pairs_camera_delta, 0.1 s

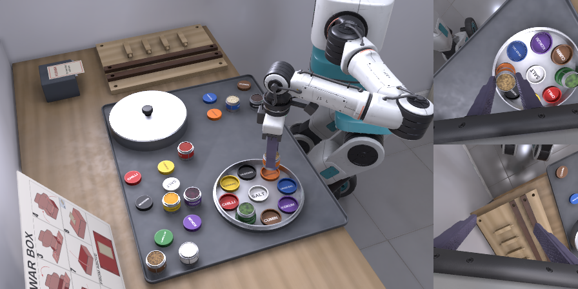R -22 -545 1616, 1 72 69, -25 67 -70, 128. L 148 32 1264, 1 72 70, -23 68 -70, 44. Base. Camera 983, -1 -72 -69

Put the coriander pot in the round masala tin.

L: position x=+0 y=+14 z=+13 rotation rx=+0.0 ry=-0.1 rz=+0.1 grip=-10 | base forward=+0 left=+0 turn_left=+0.0
